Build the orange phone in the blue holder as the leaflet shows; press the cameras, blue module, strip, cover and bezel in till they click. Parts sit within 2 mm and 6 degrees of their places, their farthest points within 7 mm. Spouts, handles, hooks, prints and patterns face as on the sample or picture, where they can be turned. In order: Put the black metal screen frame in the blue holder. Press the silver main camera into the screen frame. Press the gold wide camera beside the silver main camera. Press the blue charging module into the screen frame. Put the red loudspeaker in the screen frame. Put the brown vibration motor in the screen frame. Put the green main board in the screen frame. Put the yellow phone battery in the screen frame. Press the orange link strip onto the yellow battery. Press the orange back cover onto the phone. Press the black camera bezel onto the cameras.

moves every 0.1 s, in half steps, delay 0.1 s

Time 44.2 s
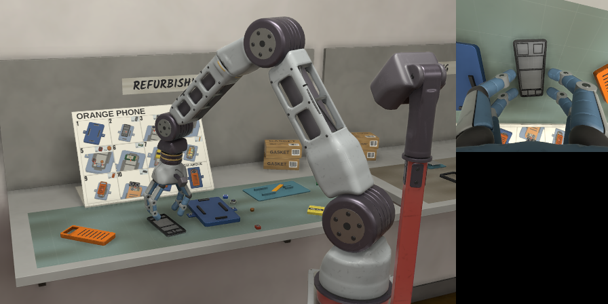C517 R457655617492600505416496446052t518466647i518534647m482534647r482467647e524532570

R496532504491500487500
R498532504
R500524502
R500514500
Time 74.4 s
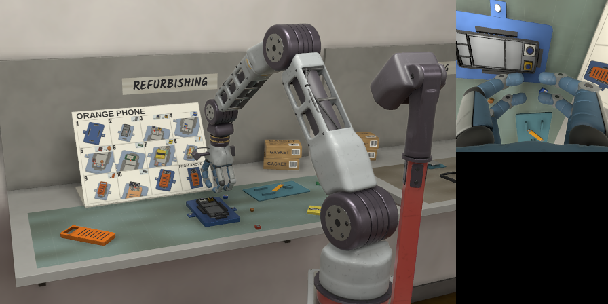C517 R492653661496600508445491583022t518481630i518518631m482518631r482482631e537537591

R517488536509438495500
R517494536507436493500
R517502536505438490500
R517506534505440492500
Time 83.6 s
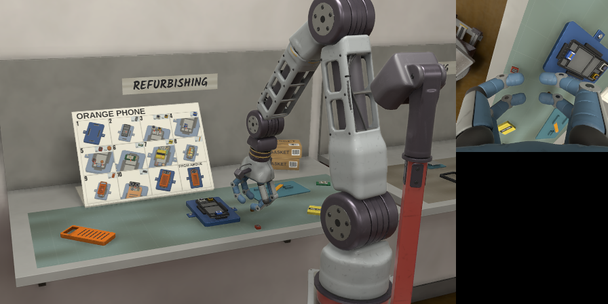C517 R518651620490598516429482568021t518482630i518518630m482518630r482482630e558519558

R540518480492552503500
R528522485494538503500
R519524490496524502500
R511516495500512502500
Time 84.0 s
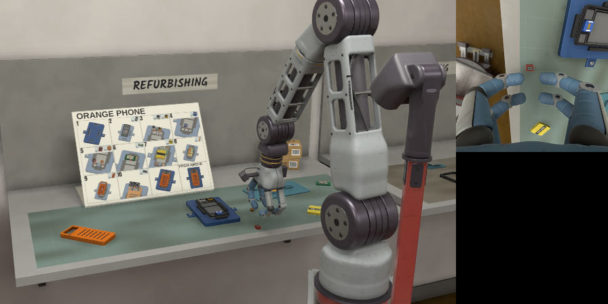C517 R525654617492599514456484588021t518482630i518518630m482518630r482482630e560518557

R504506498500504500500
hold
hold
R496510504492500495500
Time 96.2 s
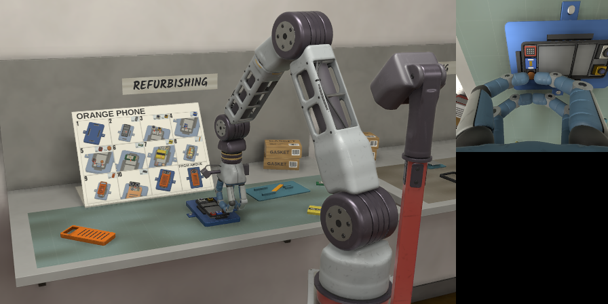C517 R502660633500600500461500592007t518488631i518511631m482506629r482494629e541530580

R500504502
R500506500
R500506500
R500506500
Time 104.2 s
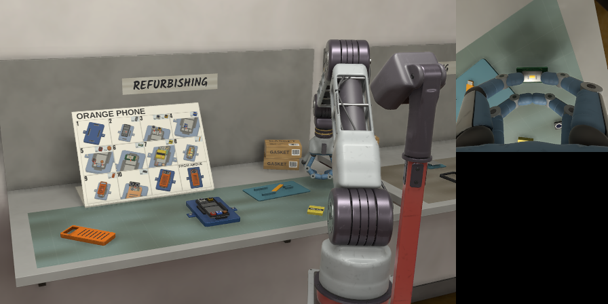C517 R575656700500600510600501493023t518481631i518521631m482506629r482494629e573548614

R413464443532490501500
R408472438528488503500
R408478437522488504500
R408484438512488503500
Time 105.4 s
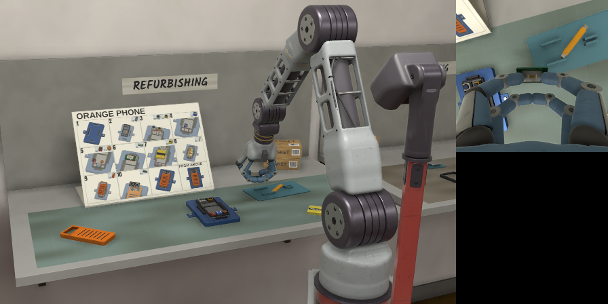C517 R518647664488595530597505522023t518481631i518521631m482506629r482494629e554526579

R405516444480482494500
R407520444475484489500
R411526447473484487500
R422532456473486485500
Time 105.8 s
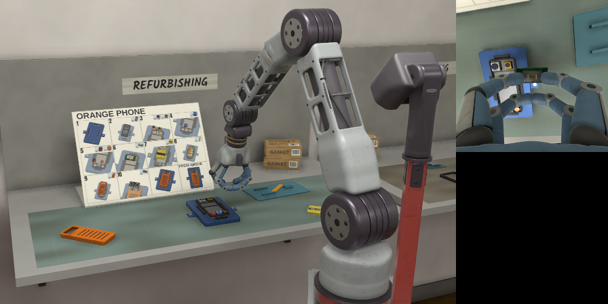C517 R499650651491598516594503533023t518481631i518521631m482506629r482494629e545528579

R437536466477488486500
R460536478483494490500
R479532488490496495500
R492520497
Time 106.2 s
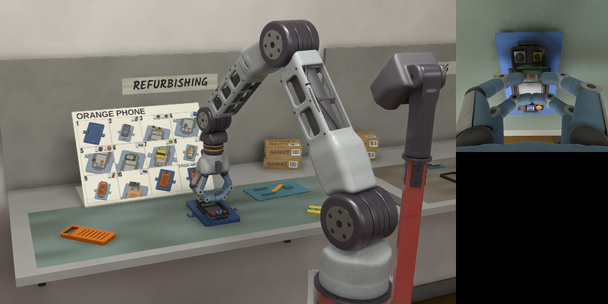C517 R488658644500600501592500539023t518481631i518521631m482506629r482494629e534535585

hold
hold
R500498500
hold
hold
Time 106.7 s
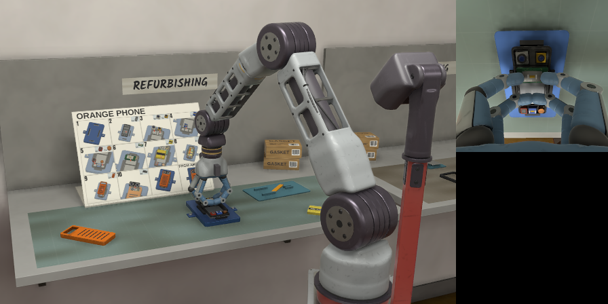C517 R487659644500600500592500540023t518481631i518521631m482506629r482494629e532536587

R500504500
R500506500
R500506500
R500504500
R500506500
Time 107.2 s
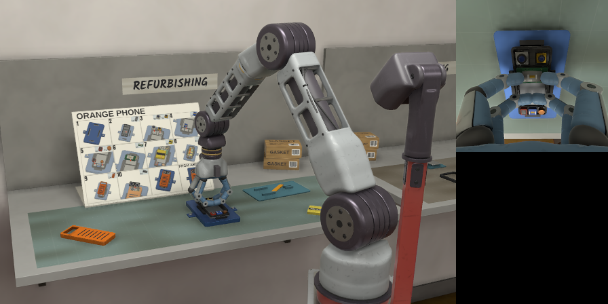C517 R487660644500600500592500540023t518481631i518521631m482506629r482494629e532537587

R500506500
R500506500
R500504500
hold
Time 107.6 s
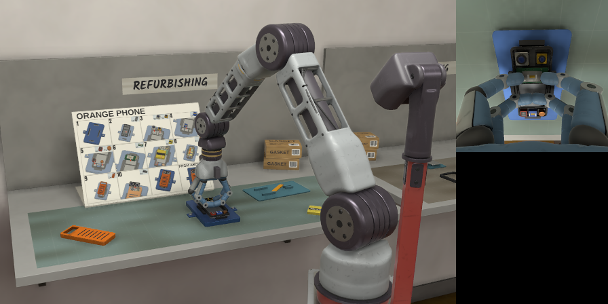C517 R487661644500600500592500540023t518481631i518521631m482506629r482494629e532537587

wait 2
R500500500i500491497m500494497r500506497
Rt500502499i500496499m500497499r500503499
R500498500t500499500i500501500m500501500r500499500
R500496500
R500490500t500499500
R500486500t500498500i500504500m500505500r500494500
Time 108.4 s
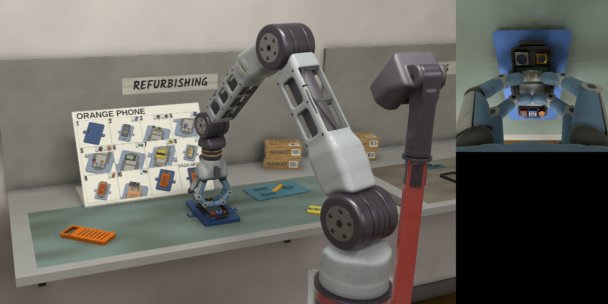C517 R487661644500600500592500540025t518480631i518521631m482507630r482493630e532537587

R500478500t500495500i500507500m500513501r500487501
R500472500t500494500i500508500m500516501r500485501
R500470500t500496500i500505500
R500474500t500499500i500502500r500494500
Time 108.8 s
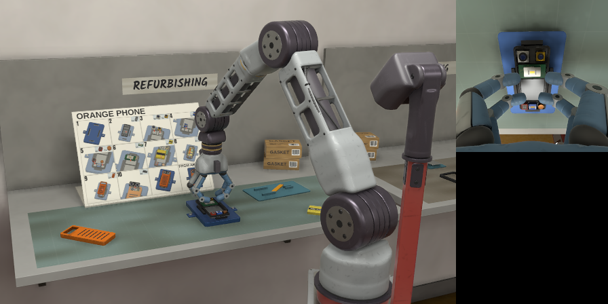C517 R487656644500600500592500540037t518475631i518528631m482520631r482480631e533535585

R500484500t500501500i500499500
Ri500498500
Ri500497500
Ri500497500
Rr500499500
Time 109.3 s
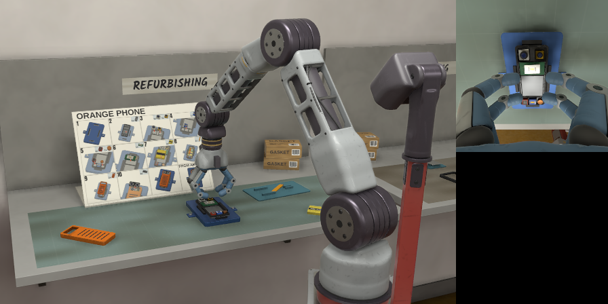C517 R487653644500600500592500540035t518476631i518527631m482524631r482476631e534534584

Rt500495506i500504506m500506506r500494506
Rt500482513i500520514m500521514r500479514
Rt500466516i500537516m500538516r500462516
Rt500459509i500540509m500541509r500459509
hold
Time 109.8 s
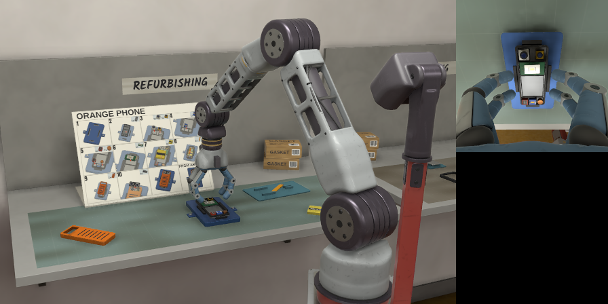C517 R487653644500600500592500540074t518456645i518546645m482546645r482455645e534534584

Rt500485499i500512499m500513499r500487499
Rt500495499i500504499m500504499
hold
R500498500t500502500i500499500m500498500r500502500
R504490500502500502500t500506500i500495500m500495500r500505500
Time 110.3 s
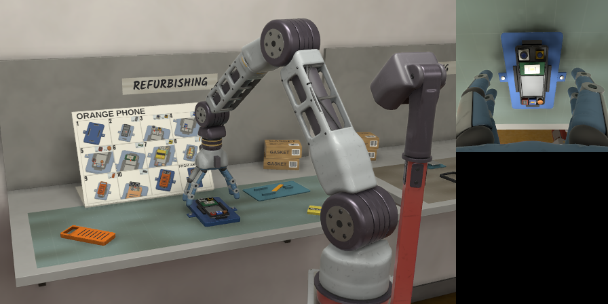C517 R487653644500600500592500540126t519426647i518574647m482574647r482426647e534534584

R512480499506502505500t500509500i500492500m500492500r500508500
R524476498513504509500t500510499i500490499m500490499r500509499
R536478498517506512500t500509499i500490499m500490499r500510499
R545482496519508514500t500507500i500490500m500490500r500510500
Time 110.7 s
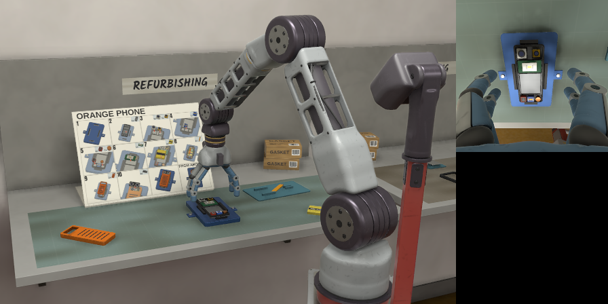C517 R489650644496600505592502539113t519436647i518565647m482565647r482435647e538531581

R549484497519510514500t500505500i500490500m500490500r500510500
R557486498519512512500t500505500i500489500m500489500r500511500
R564488498517514510500t500506500i500489500m500489500r500511500
R570490499513516507500t500507500i500489500m500489500r500511500
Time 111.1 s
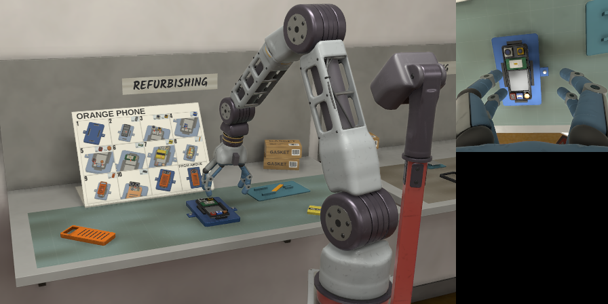C517 R499646644488597519594506533092t519445647i518552647m482552647r482448647e548525572

R572490499509516507500t500508500i500489500m500489500r500511500
R574494499506516505500t500508500i500488500m500488500r500512500
R574496499502518500500t500508500i500488500m500488500r500512500
R574498499500518498500t500508500i500489500m500489500r500511500
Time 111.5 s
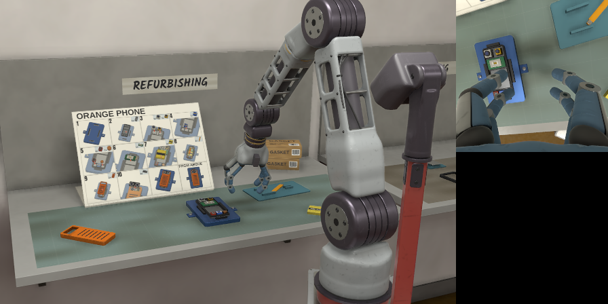C517 R514644644485595527597509523069t518454647i518539647m482538647r482461647e556521566

R572498501498518500500t500509500i500495500m500495500r500505500
R572498501498518500500t500510500i500496500m500496500r500504500
R572500501498520500500t500510500
R574502499498520498500t500502500i500494499m500494499r500506499
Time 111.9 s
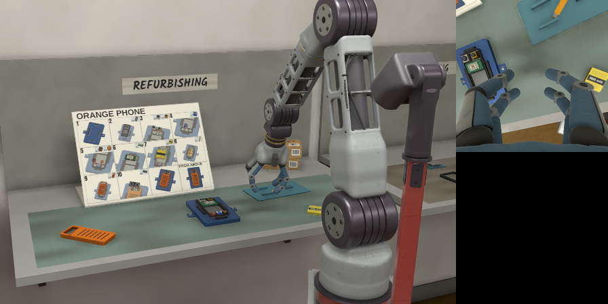C517 R529644644488595528599509510048t518465647i518529647m482529647r482470647e561519562

R574504499498520498500t500501500i500499500m500499500r500501500
R574506499498520498500t500503500
R572506499496520500500t500505499i500496499m500497499r500504499
R570508501498520500500t500502500i500501500m500501500r500499500
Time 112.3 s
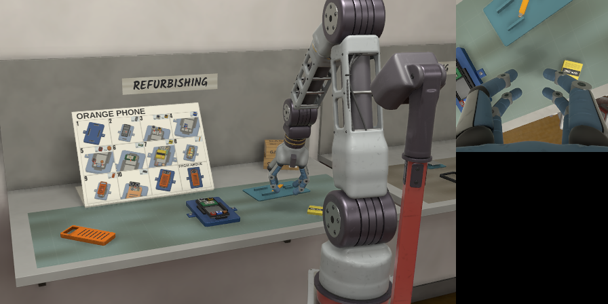C517 R544645644493596528600509496041t518470647i518527646m482526647r482473647e565519561

R568510501498520500500
R562514500500518498500
R554516499500516498500
R542516500502512500500
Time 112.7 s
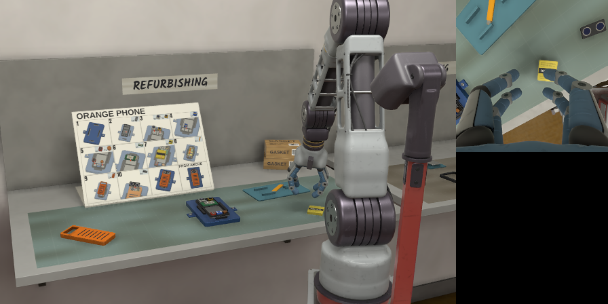C517 R558647644497596528598509482039t518472647i518527646m482527646r482473646e568519561

R532518501502510500500
R520518500
R512516499
R506510499502502500500
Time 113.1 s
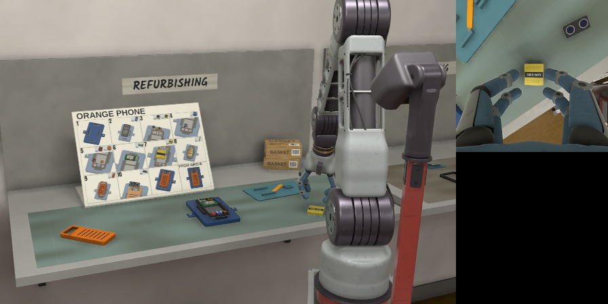C517 R566651644498596529596509475039t518472647i518527646m482527646r482473646e570519564

R502504500
hold
hold
R497506506488500499500
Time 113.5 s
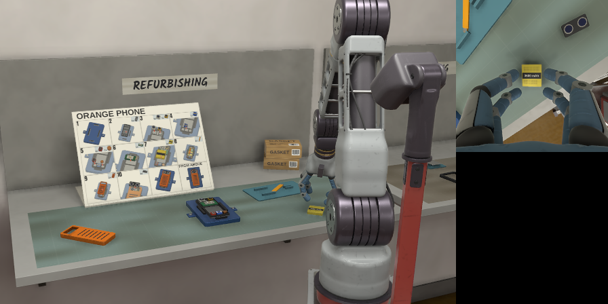C517 R566652644499596530596509474039t518472647i518527646m482527646r482473646e570520565

R497512512478500498500
R497518514470500499500
R497516510468500499500
R497520510470500499500
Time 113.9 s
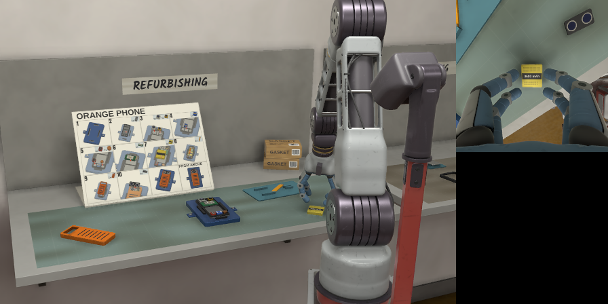C517 R566654646500599517596505473039t518472647i518527646m482527646r482473646e569522572

R497524508476500500500
R499528506486500501500
R500526502
R500520502
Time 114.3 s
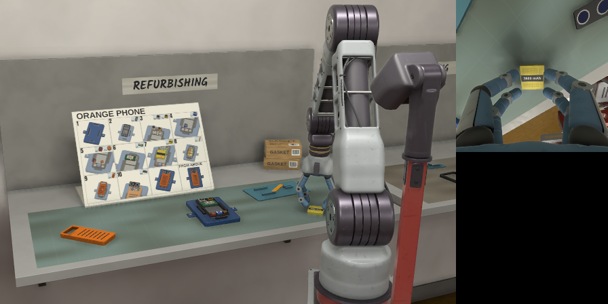C517 R565659647500600500596500473039t518472647i518527646m482527646r482473646e569526583

R500512500
hold
hold
Rt500502500r500501500
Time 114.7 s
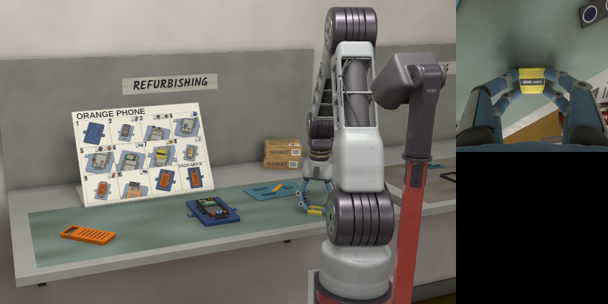C517 R565661647500600500596500473039t518472647i518527646m482527646r482473646e569527585

Rt500505500r500505500
Rt500505500
R500502500t500501500i500499500m500499500r500501500
Rt500504498i500491498m500491498r500506498
Rt500505498i500489498m500489498r500507498
Rt500506498r500509498
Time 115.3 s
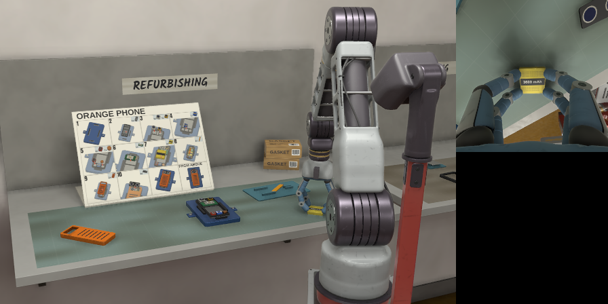C517 R565661647500600500596500473033t518476646i518525646m482525646r482476646e569527585

Rt500505499i500492498m500492498r500509498
Rt500505499i500491498m500490498r500511497
Rt500506499i500490497m500489497r500512497
Rt500507498i500488496m500488496r500514496
R500502500t500508498i500487496m500486496r500515496
R500496500t500509497i500485495m500485495r500516495
R498486500
R492470499504498498500
R482456496510494499500
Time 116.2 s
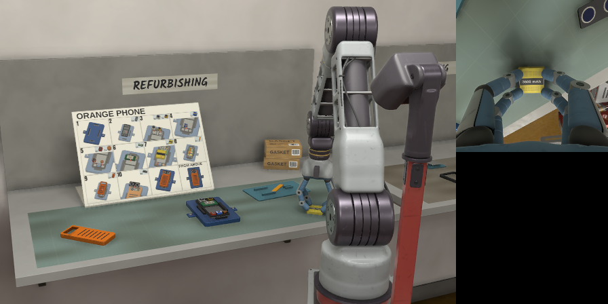C517 R565660647500600500596500473029t518478646i518523646m482524646r482476646e569527584

R458448494522488502500
R435450489530482503500
R413456487532476505500
R399466486530472505500
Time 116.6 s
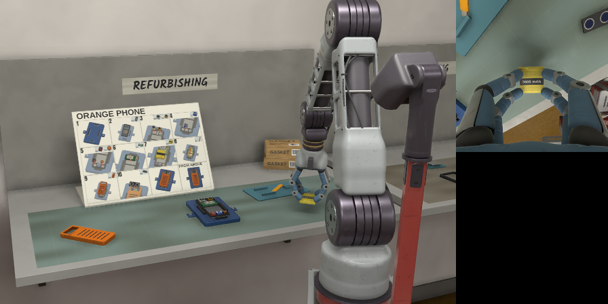C517 R557650646499599513598504481029t518478646i518523646m482523646r482476646e567522571

R391476485522470504500
R387484485514468503500
R387490487506468503500
R387496489502470502500
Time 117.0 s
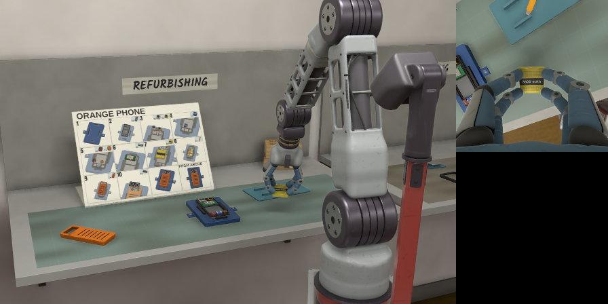C517 R536645644492596528600508503029t518478646i518523646m482523646r482476646e563519561

R386502491496470500500
R387508489492472497500
R388516491483472492500
R392522491475474485500
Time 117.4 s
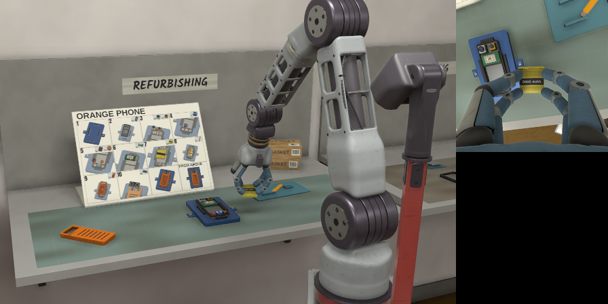C517 R512645641487596525597507523029t518478646i518523646m482523646r482476646e555521565

R406530495472480481500
R424534494474484481500
R452536497479490488500
R474532499489494493500
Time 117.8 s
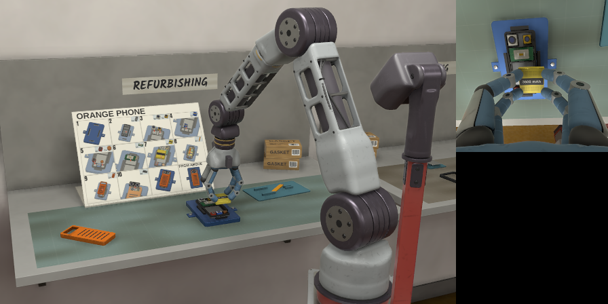C517 R493651639497600506593501537029t518478646i518523646m482523646r482476646e540529577

R492520501494498497500
hold
hold
hold
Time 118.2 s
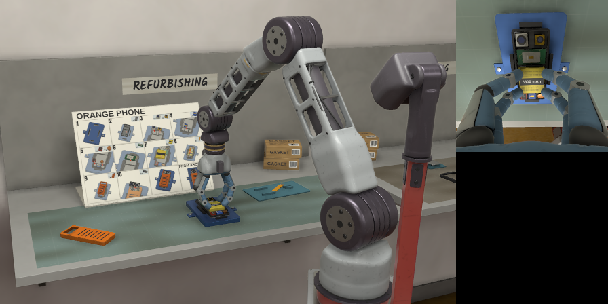C517 R490655639500600500592500539029t518478646i518523646m482523646r482476646e535532582

R500502498
R500504498
R500506498
R502506500
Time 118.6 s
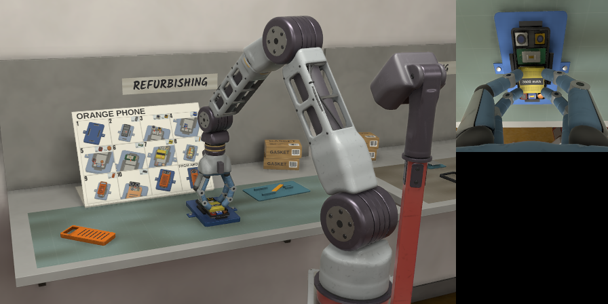C517 R490656639500600500592500539029t518478646i518523646m482523646r482476646e535532582

R500506500
R500506500
hold
R500504500
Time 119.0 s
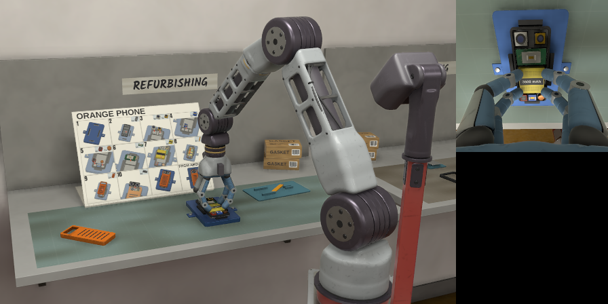C517 R490657638500600500592500539029t518478646i518523646m482524646r482476646e535533582

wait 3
R500500500
R500500502
hold
R500502500i500486496
R500500500t500505498i500490497m500490497r500512497
Rt500499499i500498499m500498499r500503499
R500498500t500494501i500504501m500504501r500497501
R500496500t500493501i500505501m500505501r500496500
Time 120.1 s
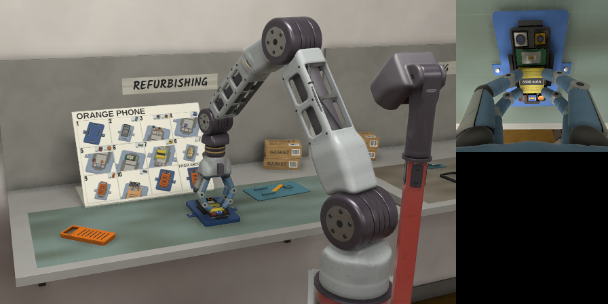C517 R490657639500600500592500539029t518478646i518523646m482524646r482476646e535533582

R500490500t500495501i500505501
R500486500r500498500
R500476500i500501500
R500470500
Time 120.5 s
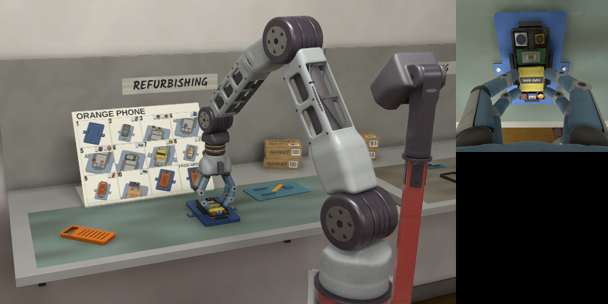C517 R490655639500600500592500539040t518472647i518528647m482528647r482472646e536532582

R500468500
R500474500
R500482500
hold
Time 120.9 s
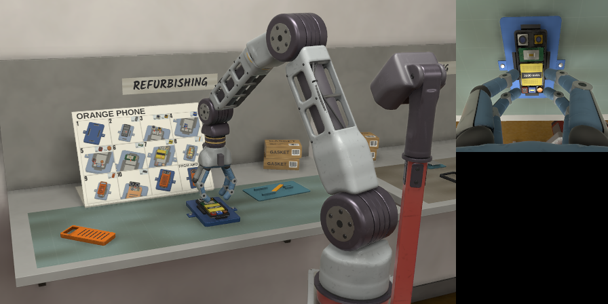C517 R490649639500600500592500539040t518472647i518528647m482528647r482472647e538530579

R500500500
hold
R502500500502500500500t500502500i500498500m500498500r500502500
R511492509509506507500t500505500i500495500m500494500r500505500
R524482521519512514500t500508500i500491500m500491500r500508500
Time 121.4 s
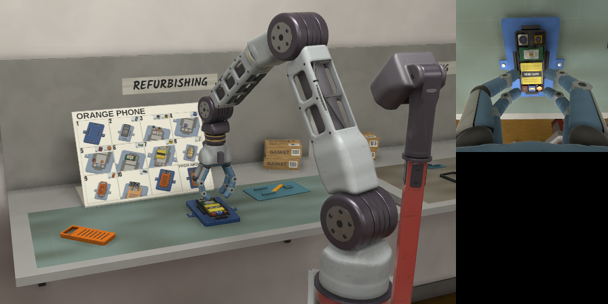C517 R490648639500600500592500539040t518472647i518528647m482528647r482472647e538530579

R543480534526520521500t500510500i500489500m500489500r500510500
R558486548530528523500t500501499i500498499m500497499r500502499
R570490561528536523500t500505498i500492497m500492497r500508497
R579492570520538518500t500502500i500498500m500497500r500502500
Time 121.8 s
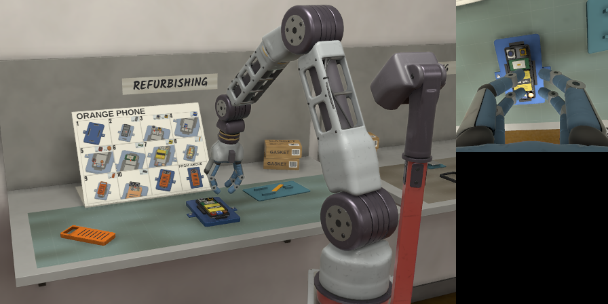C517 R497645646488598517596507527021t518481646i518518647m482518647r482481646e547525573

R583496577511540511500i500497501m500497501r500502501
R583500579505540507500t500502501i500498501r500501501
R583504579501540506500t500501500m500498500
R583506577499540506500t500506498i500491497m500491497r500509497
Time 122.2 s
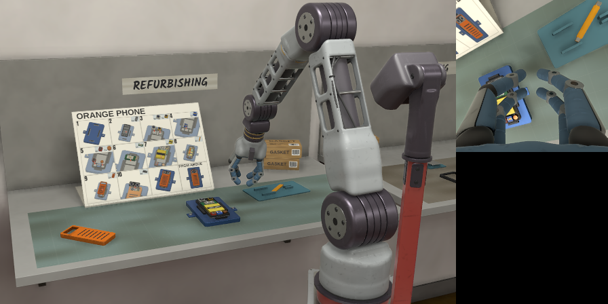C517 R514644661486594530599515501016t518484646i518515646m482515647r482483646e553525576

R581512576497538506500t500501500i500500501m500499500r500502500
R577516574498536504500t500502500i500497499m500496499r500503499
R570520565500532504500t500499501i500504501m500504501r500497501
R557522554502526504500t500499501r500498502
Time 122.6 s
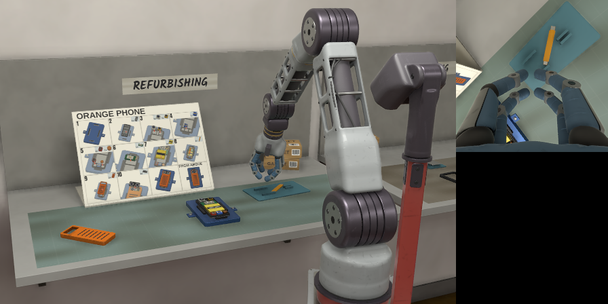C517 R530646677490594532595519474009t518487646i518512646m482511646r482488645e557529586

R539526536504518502500i500503501
R522526520504510500500r500499501
R509516509
hold
